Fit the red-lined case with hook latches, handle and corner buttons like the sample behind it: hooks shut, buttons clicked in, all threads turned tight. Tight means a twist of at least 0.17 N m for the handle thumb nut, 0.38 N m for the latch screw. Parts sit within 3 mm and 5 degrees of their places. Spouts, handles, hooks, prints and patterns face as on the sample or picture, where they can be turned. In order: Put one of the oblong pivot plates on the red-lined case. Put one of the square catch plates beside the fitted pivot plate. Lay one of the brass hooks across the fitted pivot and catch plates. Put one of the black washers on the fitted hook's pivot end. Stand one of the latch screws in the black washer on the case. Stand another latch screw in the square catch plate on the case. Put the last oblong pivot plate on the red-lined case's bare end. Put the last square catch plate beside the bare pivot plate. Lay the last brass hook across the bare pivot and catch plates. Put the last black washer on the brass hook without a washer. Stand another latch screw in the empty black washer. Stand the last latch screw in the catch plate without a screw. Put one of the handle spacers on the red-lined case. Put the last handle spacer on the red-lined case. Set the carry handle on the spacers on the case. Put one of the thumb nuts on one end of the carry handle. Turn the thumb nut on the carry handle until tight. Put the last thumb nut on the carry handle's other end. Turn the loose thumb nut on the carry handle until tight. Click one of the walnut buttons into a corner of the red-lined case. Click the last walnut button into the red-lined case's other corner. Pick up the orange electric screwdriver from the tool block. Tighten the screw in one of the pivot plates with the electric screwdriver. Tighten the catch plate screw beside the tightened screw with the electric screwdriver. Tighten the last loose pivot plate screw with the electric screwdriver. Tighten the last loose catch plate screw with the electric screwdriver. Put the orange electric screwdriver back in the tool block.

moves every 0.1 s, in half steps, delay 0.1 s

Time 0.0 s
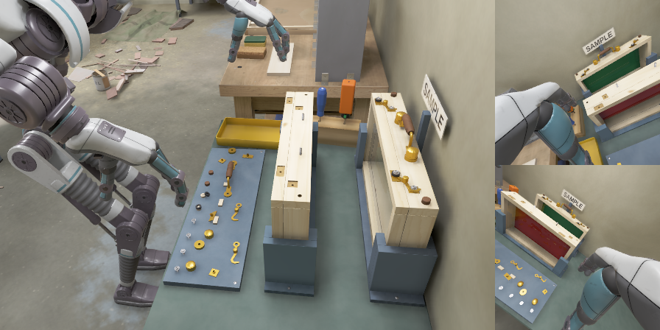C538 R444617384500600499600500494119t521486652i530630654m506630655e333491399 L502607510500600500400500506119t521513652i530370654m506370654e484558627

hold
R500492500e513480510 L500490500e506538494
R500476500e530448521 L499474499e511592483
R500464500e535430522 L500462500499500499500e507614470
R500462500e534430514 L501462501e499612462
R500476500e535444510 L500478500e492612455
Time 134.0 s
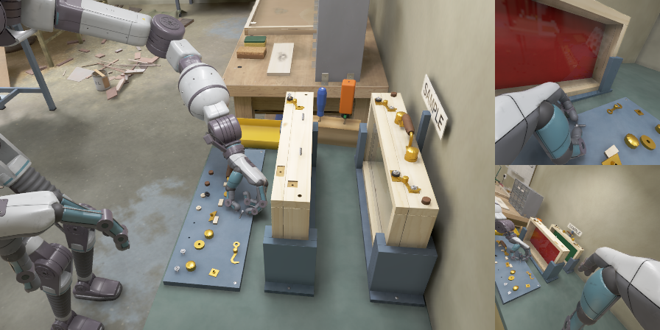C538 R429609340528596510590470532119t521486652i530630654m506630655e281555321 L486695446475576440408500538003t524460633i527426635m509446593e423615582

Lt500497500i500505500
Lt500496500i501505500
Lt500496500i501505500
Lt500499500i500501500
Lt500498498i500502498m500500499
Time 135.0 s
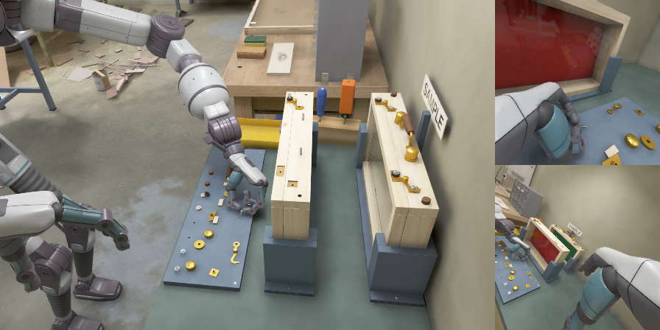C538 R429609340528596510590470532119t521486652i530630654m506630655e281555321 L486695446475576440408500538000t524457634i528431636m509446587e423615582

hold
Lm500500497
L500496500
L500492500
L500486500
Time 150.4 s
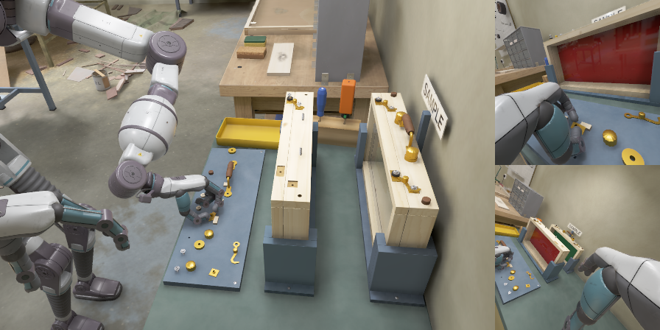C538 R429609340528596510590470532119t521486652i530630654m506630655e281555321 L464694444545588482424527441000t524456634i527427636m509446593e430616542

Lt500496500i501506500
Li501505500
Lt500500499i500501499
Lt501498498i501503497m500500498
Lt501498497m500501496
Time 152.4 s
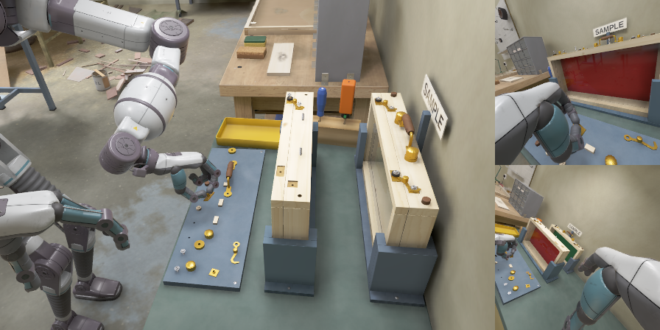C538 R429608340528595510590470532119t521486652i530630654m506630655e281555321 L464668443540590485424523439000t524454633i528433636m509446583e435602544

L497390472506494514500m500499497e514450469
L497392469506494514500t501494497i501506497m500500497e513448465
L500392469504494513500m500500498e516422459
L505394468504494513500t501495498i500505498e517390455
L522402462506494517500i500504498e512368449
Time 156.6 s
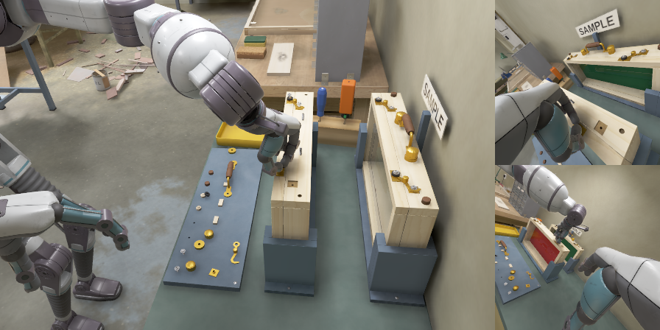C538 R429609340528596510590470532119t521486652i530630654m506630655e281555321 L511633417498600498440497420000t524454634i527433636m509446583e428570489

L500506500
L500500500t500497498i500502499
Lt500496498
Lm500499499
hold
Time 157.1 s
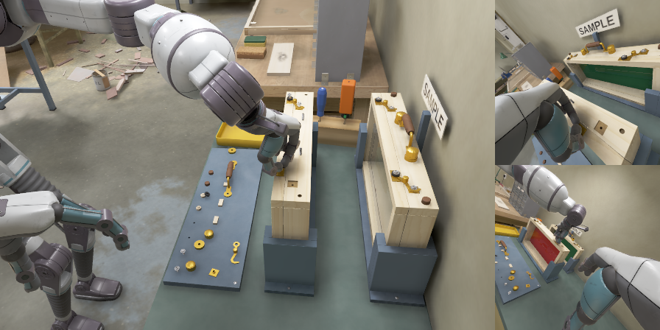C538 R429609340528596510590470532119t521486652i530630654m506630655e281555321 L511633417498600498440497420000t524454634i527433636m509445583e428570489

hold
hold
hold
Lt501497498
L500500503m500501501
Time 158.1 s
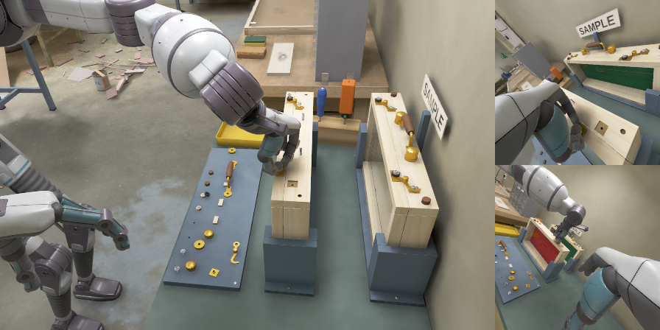C538 R429609340528596510590470532119t521486652i530630654m506630655e281555321 L511633417498600498440497420000t524454633i527433636m509446583e429570490

hold
L500504500
L500506500
L501510501
L500500500
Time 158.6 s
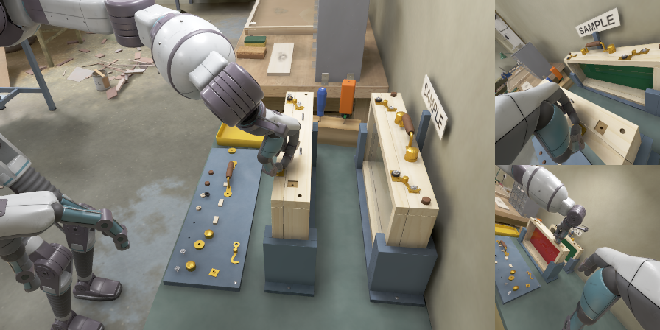C538 R429608340528595510590470532119t521486652i530630654m506630655e281555321 L511633417498600498440497420000t524455633i528433635m509446583e429570490

Lt500496498
Lm500499499
hold
hold
hold
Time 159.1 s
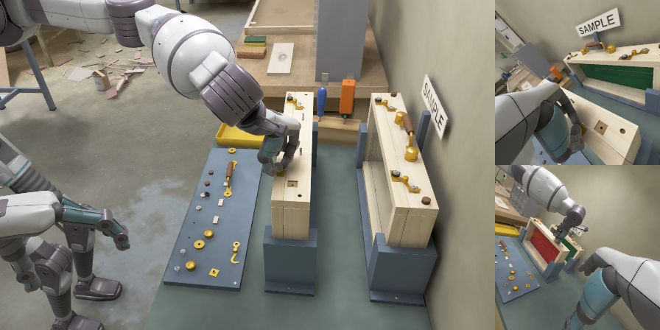C538 R429609340528596510590470532119t521486652i530630654m506630655e281555321 L511633417498600498440497420000t524454633i528433635m509445583e429570490

L501500501t500497499
Lt500499500i500501500
Lt500501500i500499500
hold
Lt500501500i500498500
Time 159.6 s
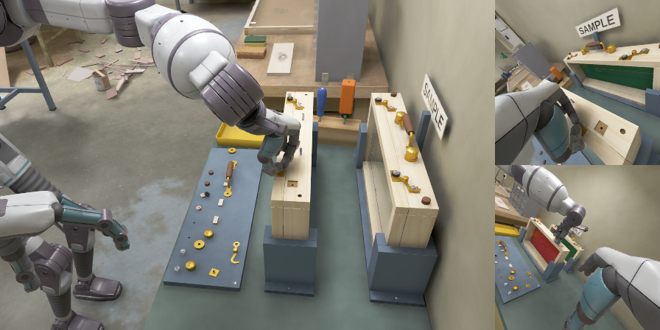C538 R429609340528596510590470532119t521486652i530630654m506630655e281555321 L511633417498600498440497420000t524455633i528432635m509445583e429570490

Lt500502500i500498500
Lt500504500i499496500
Lt500504500i499494500m500500502
Lt500502500m500501506
Lt500499500m500500507
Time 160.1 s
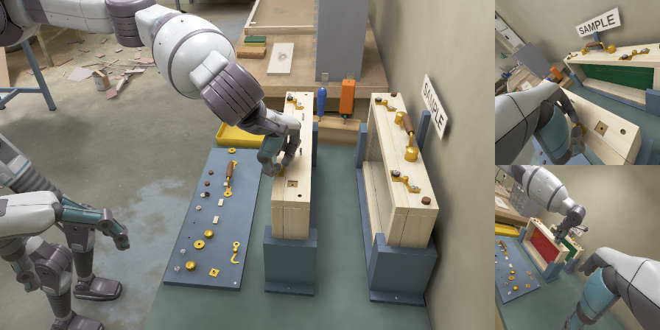C538 R429609340528596510590470532119t521486652i530630654m506630655e281555321 L511633417498600498440497420003t524459633i527426635m509445585e429570490

Lt500499500m500500507
hold
hold
L500492500m500500501
L500482500
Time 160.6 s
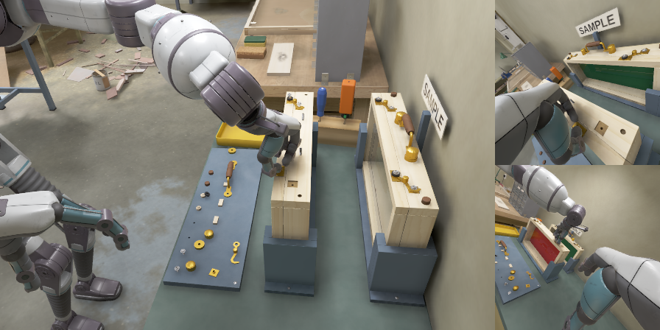C538 R429609340528596510590470532119t521486652i530630654m506630655e281555321 L511632417498600498440497420002t524458633i527425636m509445592e429570490

L500468500m500500501
L494460500
L476452501500498500500
L453454501
L426462499500498500500e519476545
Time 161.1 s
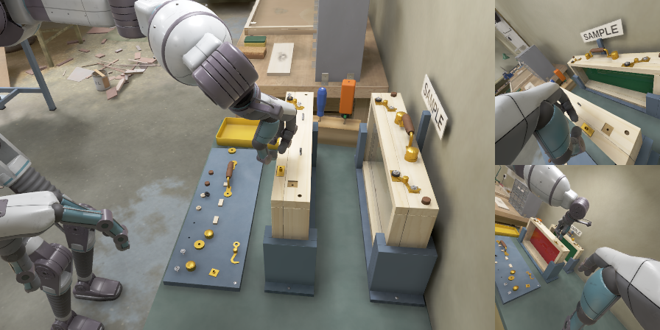C538 R429609340528595510590470532119t521486652i530630654m506630655e281555321 L504621417499600497441497419002t524458633i527425636m509445593e431565494

L402476498e519484545
L391488498501496501500e514480537
L391498498e510478524
L395516491503496503500e503494511
L404538485503496503500e499520496
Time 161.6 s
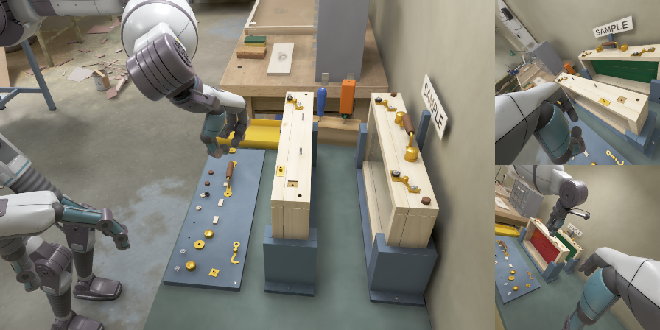C538 R429608340528595510590470532119t521486652i530630654m506630655e281555321 L476620415500600498443498418002t524458633i527425636m509445593e434560504

L424566474503496503500e493542476
L448586467501496501500e488552465
L471600464501496501500e483558457
L485600462501496501500e478562455
L492604463501496501500e474574453
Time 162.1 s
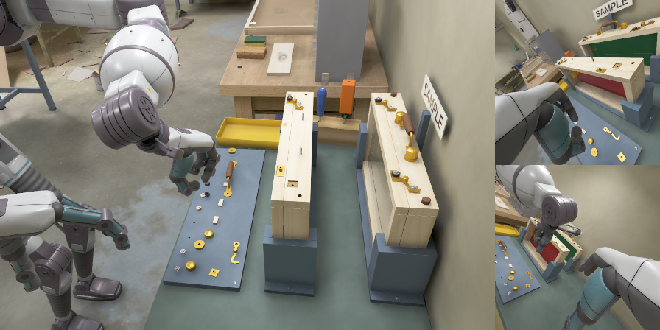C538 R429609340528596510590471532119t521486652i530630654m506630655e281555321 L466642407500600499446499416002t524458633i527425636m509445593e431574495

L493600465e471568453
L493604467499498499500e469560454
L495604472499498499500e466562457
L496606479500496497500e464574466
L499606487e462586473
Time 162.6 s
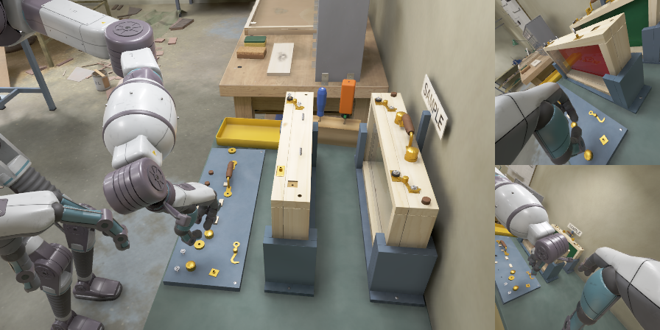C538 R429609340528596510590470532119t521486652i530630654m506630655e281555321 L465672399499600500449500414002t524458633i527425636m509445593e422592482

L499602493499498499500
L499588499
L500564500e476544490
L499542501e482540496
L500520500e490524498
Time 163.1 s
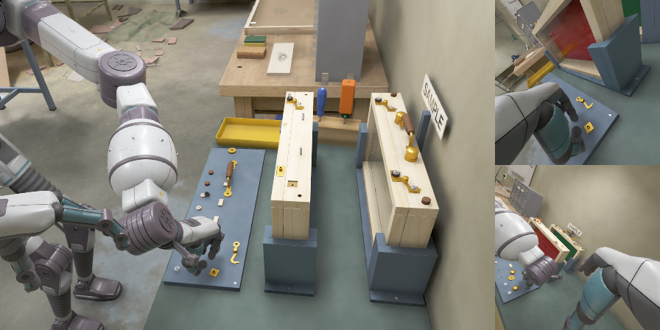C538 R429608340528596510590470532119t521486652i530630654m506630655e281555321 L465691399499600500449500414002t524458633i527425636m509445593e414607478

hold
hold
hold
hold
L503502497
L504504493
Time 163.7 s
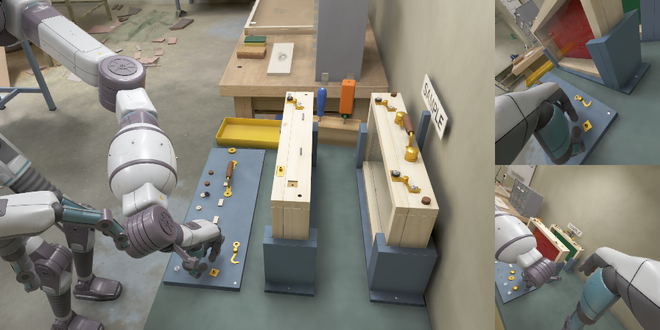C538 R429609340528596510590470532119t521486652i530630654m506630655e281555321 L465691398500600500449500414002t524458633i527425636m509445593e413608478

L504506493
L506506494
L507506493
L507506493
L504506493
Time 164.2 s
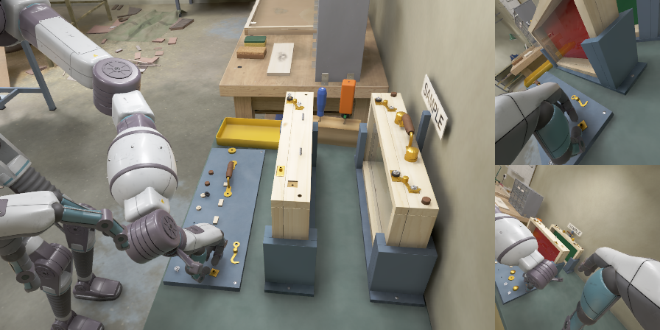C538 R429609340528596510590470532119t521486652i530630654m506630655e281555321 L467693396500600500449500414002t524458633i527425636m509445593e410608474

L506508494
L504508496
L501510499
L501510499
L500510500e489518497
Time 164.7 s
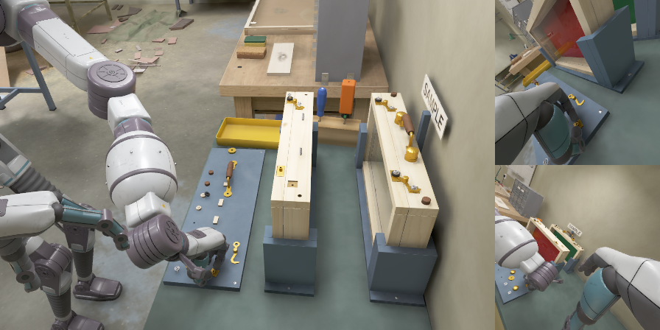C538 R429609340528596510590470532119t521486652i530630654m506630655e281555321 L468695396500600500449500414002t524458633i527425636m509445593e408609472

L500510500e489524500
L499512501e492520500
L500498500e500498500
Le503492500
Li500499501
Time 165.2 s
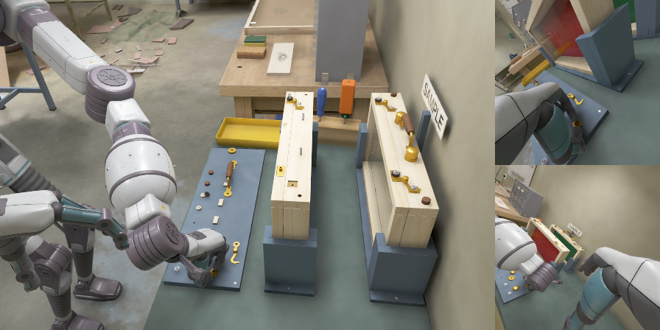C538 R429609340528596510590470532119t521486652i530630654m506630655e281555321 L468696396500600500449500414002t524458633i527426635m509445593e407611472

hold
R500498500
hold
Lt500497500i500502500
L501500501t500495500i500505500
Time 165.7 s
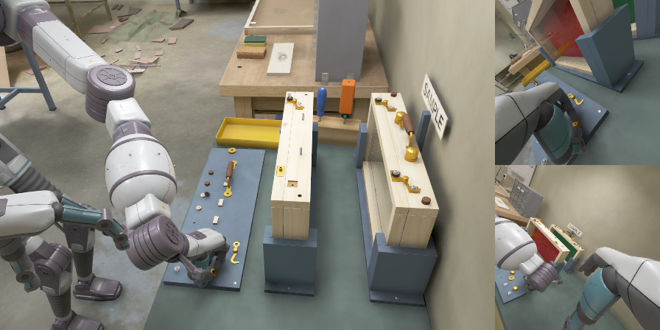C538 R429608340528596510590470532119t521486652i530630654m506630655e281555321 L468696396500600500449500414002t524458633i527426635m509445593e407611472

Lt500495500
L503500503t500496500i501505500
L501500504t500496500i501505500
Lt500501500i500502500
L501502501t500499498i500502498m500500499
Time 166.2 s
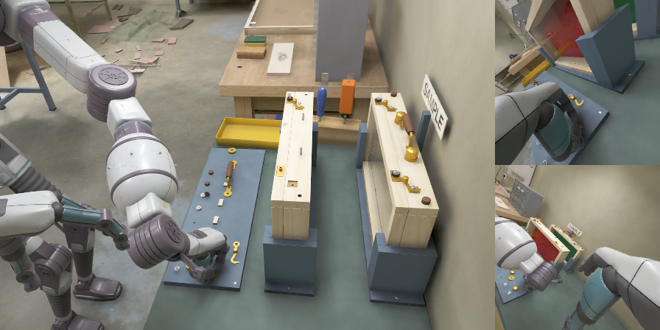C538 R429608340528595510590470532119t521486652i530630654m506630655e281555321 L468695396500600500449500414000t524453634i527431636m509445593e408611473

L501502501t501498498i501503498m500500497
Li501502498m500501496
Lt501496498i501503498m500500496
Lt500495498i500504498m500500496
Lm500500496
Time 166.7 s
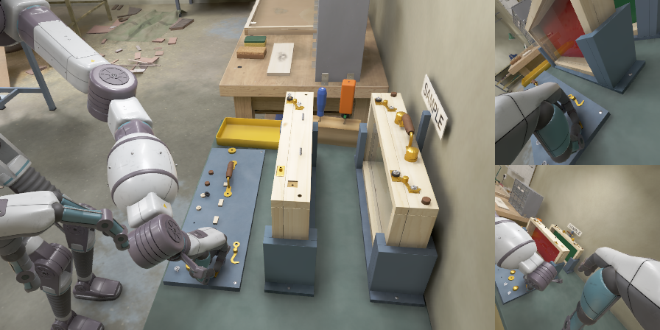C538 R430609340528596510590470532119t521486652i530630654m506630655e281555321 L468696397500600500449500414000t524453633i528432635m509445588e408611473

Li501505498m500500496
Lt501495498m500500496
Lm500500496
hold
Li500505497m500499497
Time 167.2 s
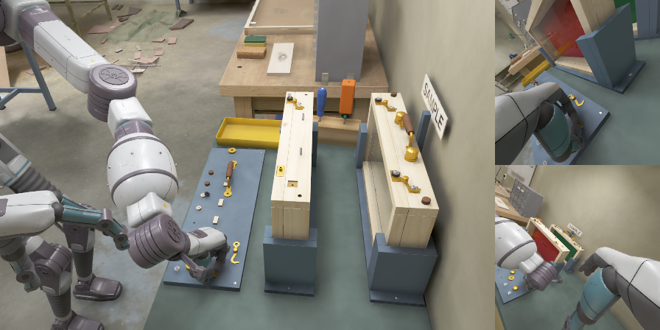C538 R429608340528596510590470532119t521486652i530630654m506630655e281555321 L468695397500600500449500414000t524453633i528432636m509445581e408611473

hold
hold
L500496500t500496499i501504498m500500499
L500490500t500498499i500502498m500500501
L500480500m500501502
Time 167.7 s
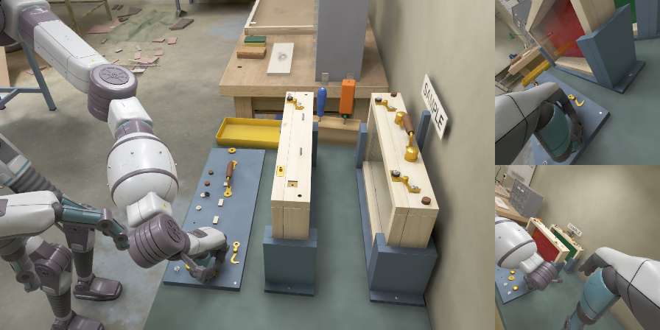C538 R429609340528596510590470532119t521486652i530630654m506630655e281555321 L468695397500600500449500414000t524453633i527432636m509444579e408611473

L500470500m500501503
L501448501500504500500i500502499
L501428501500510500500
L501410501500520500500m500500501
L501400507501528501500t500497499i500503499
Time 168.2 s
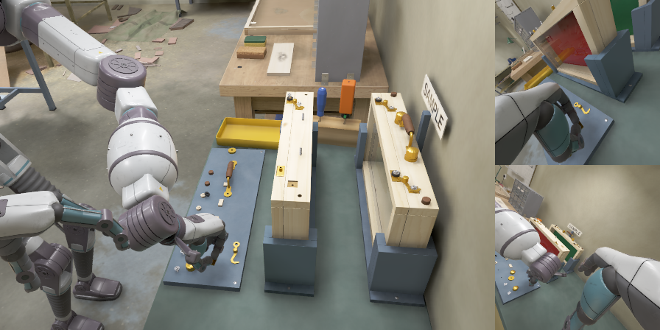C538 R430609340528595510590470532119t521486652i530630654m506630655e281555321 L468676397501600500440500420000t524453633i527432635m509445583e416606481

L501396513501534501500i501504499m500499499e556448560
L503396517501536501500t500496498i501504498m500499498e555442564
L505396520501536501500i501505498m500499497e550436566
L504396521500536503500t501495497i501505497e549416564
L505396523500536503500m500500498e543410564
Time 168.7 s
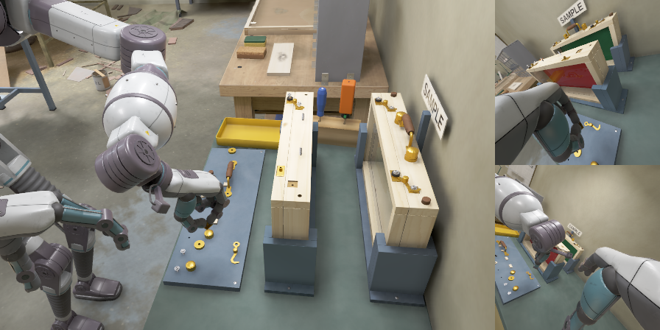C538 R430609340528595510590470532119t521486652i530630654m506630655e281555321 L469651401501600500419500441000t524453633i528432636m509444580e430589498

L508398523501538501500t501494497e535422561
L514408520501536501500e526438558
L522420517500536503500e522448557
L538436513500536503500e518456552
L554452509499536501500e514466545
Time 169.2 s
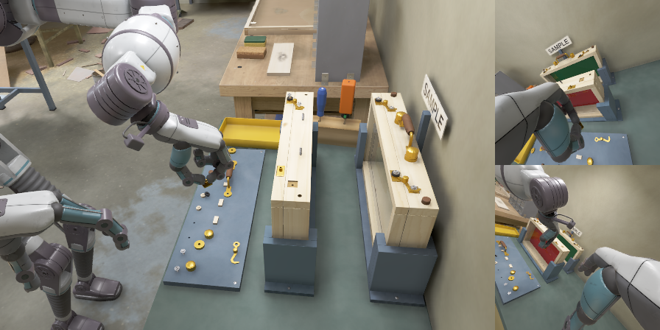C538 R429609340528595510590470532119t521486652i530630654m506630655e281555321 L474627406500600501404500472000t525453633i528432636m509444579e437572513

L569468505499536501500
L583482502499536501500e507502533
L593500498500536500500
L602512495499536499500
L606518494497536500500
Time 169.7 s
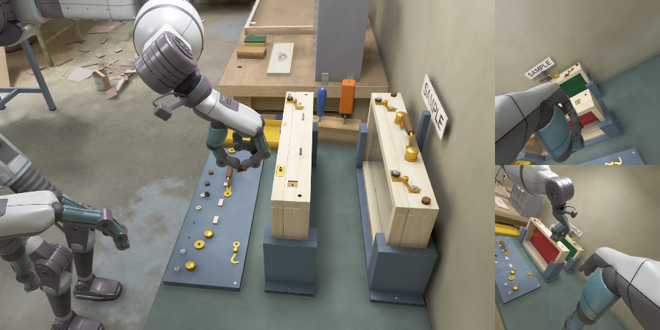C538 R429608340528596510590470532119t521486652i530630654m506630655e281555321 L496623406499600501400499506000t525453633i528432636m509444579e438571519

L603522494497534500500e497514494
L586526494497530497500e497514489
L564530496497522497500e497518489
L538532499499512499500
L518524499
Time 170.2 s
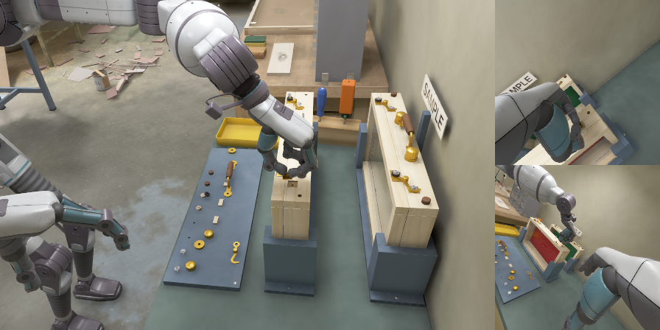C538 R430609340528596510590470532119t521486652i530630654m506630655e281555321 L517630406499600501404499529000t525453633i528432636m509444579e437575515

L504518499499502499500t500495498
L500512500t500497499i500503498
L500506500499500499500m500500502
Lm500501503
Lm500501504
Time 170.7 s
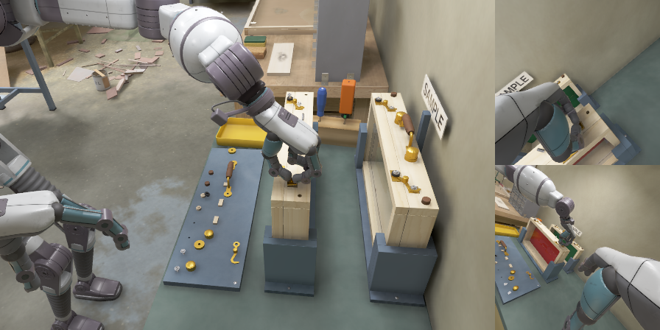C538 R429608340528596510590470532119t521486652i530630654m506630655e281555321 L517632405500600500405500530000t524453633i527432635m509445581e437577516

hold
hold
L500502500497506503500
L503504500493512507500
L504504501491514508500
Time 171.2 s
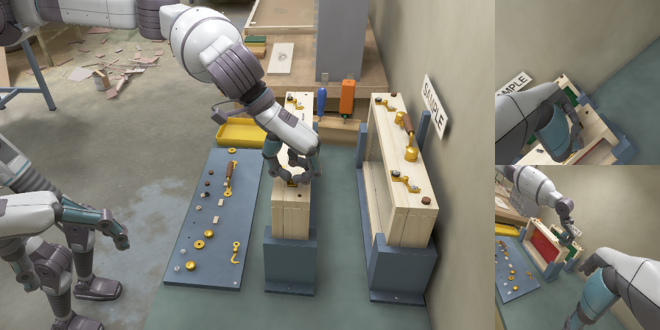C538 R429609340528595510590470532119t521486652i530630654m506630655e281555321 L517632405498600498406499534000t524453633i527432635m509445583e438578517

L506504503493514507500m500500501
hold
L500500500497502500500
hold
hold
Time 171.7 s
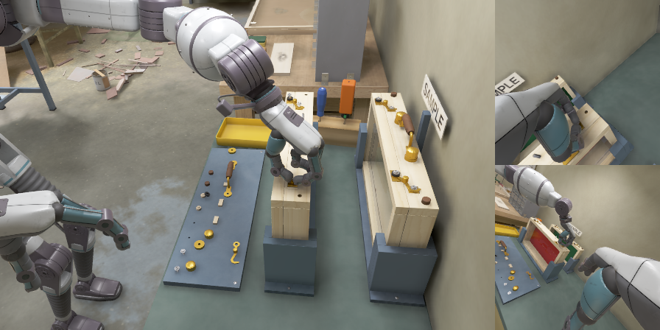C538 R429608340528596510590470532119t521486652i530630654m506630655e281555321 L517633405495600495408498540000t524453633i527432635m509445584e438580519

hold
L501500501
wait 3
L500500500
hold
L501502501
hold
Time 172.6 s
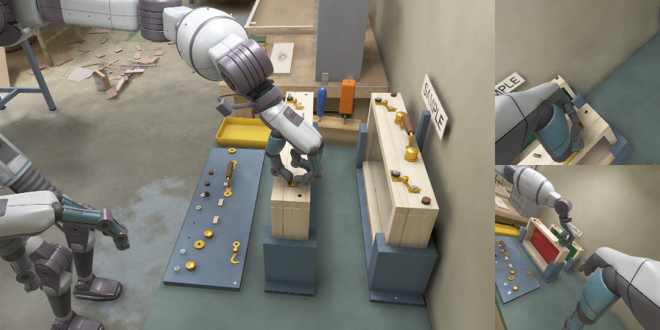C538 R429609340528596510590470532119t521486652i530630654m506630655e281555321 L518633406495600495408498540000t524453633i527432635m509445584e438580519

L500502500
L500502500
hold
L500504500
hold
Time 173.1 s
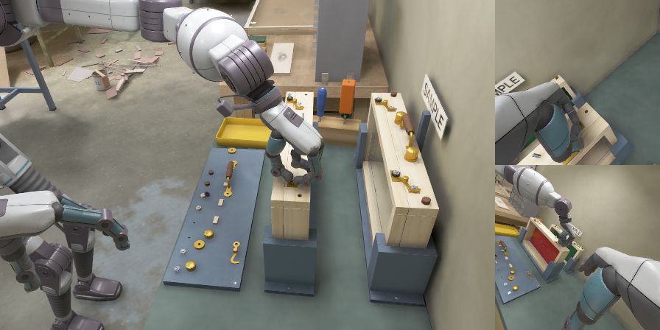C538 R429608340528596510590470532119t521486652i530630654m506630655e281555321 L518634406495600494408498540000t524453633i527432635m509445584e438580519

L500506500
L500500500
hold
hold
hold
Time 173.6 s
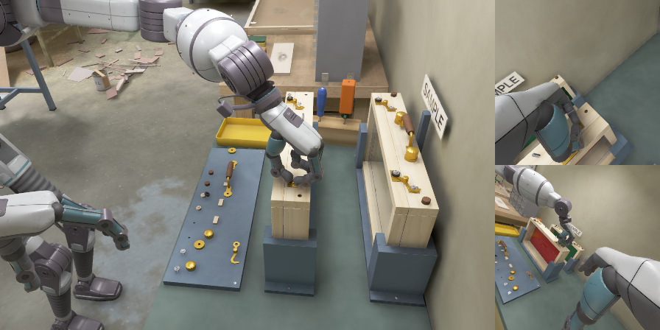C538 R430609340528596510590470532119t521486652i530630654m506630655e281555321 L518634406495600495408498540000t524453633i527432635m509445584e438580519

hold
hold
Lt500498499i500502499
Lt500499500i500501500
Lt500501500i500499500
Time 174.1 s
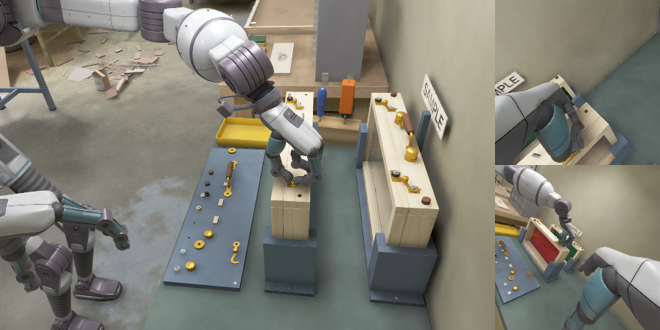C538 R429608340528596510590470532119t521486652i530630654m506630655e281555321 L518634406495600494408498540000t524454633i527431635m509445584e438580519

hold
Lt500502500i500498500
Lt500504500i499495500m500500503
Lt500504500i499494500m500500506
Lm500500507
hold
Lm499500503
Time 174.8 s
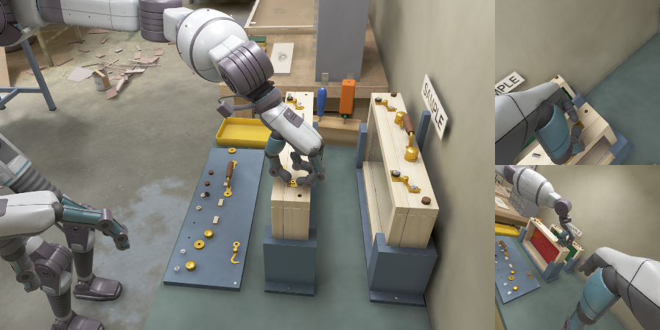C538 R429608340528596510590470532119t521486652i530630654m506630655e281555321 L518634406495600494408498540002t524458633i527425635m509446591e438580519

hold
hold
Lm500500501
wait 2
Lt500498500i500502500
Lt500495500i501505500
hold
Lt500496500i501505500
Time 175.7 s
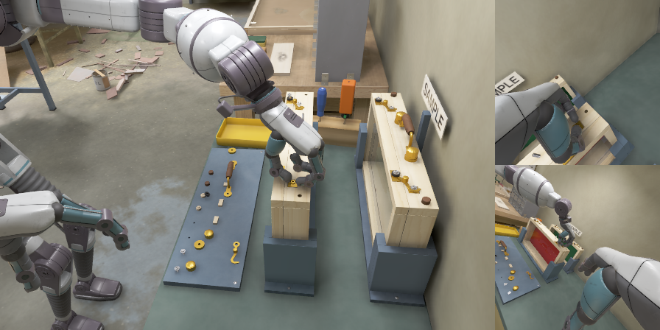C538 R429608340528596510590470532119t521486652i530630654m506630655e281555321 L518634406495600494408498540000t524454633i527429635m508446593e438580519

Lt500496500i500505500
Li500505500
Lt500500499i500500499
Lt501498498i501502498m500500498
Lt501497497i501504497m500501496
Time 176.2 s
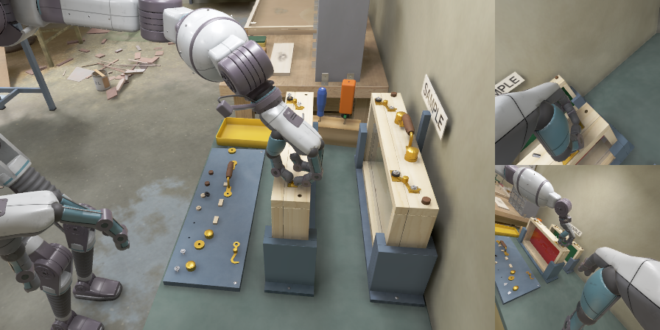C538 R429609340528596510590470532119t521486652i530630654m506630655e281555321 L518634406495600495408498540000t524453633i528432635m508446592e438580519

Lt501496498
Lt500495498i500505498m500500496
Li501505498m500500496
Lm500500496
Lt501494497m500500496
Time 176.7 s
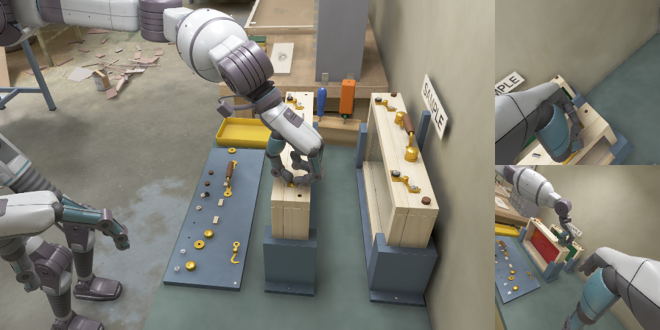C538 R429608340528596510590470532119t521486652i530630654m506630655e281555321 L518634406495600494408498540000t524453633i528432636m508446586e438580519

Lm500500496
Lt500496498i500504498m500500498
Lt500499499i500501499m500500501
Lt500501500i500499500m500500503
hold
